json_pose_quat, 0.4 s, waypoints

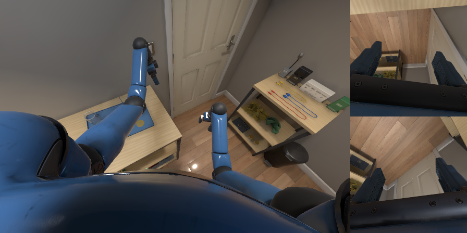R 517 -139 971, 20 4 -98, -9 100 2, 94. L 699 257 1140, 11 -18 -98, 91 42 2, 94. Base. Camera 98 12 1686, 50 9 -86, 18 -98 0
{"right": {"position": [0.517, -0.139, 0.971], "rotation": [0.101, -0.042, 0.994, 0.015], "gripper": 0.094}, "left": {"position": [0.699, 0.257, 1.140], "rotation": [0.094, 0.536, 0.838, -0.048], "gripper": 0.094}, "base": [0.000, 0.000, 0.000]}

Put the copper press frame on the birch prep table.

{"right": {"position": [0.517, -0.138, 0.972]}, "left": {"position": [0.661, 0.299, 1.121], "rotation": [0.113, 0.280, 0.953, -0.004]}}
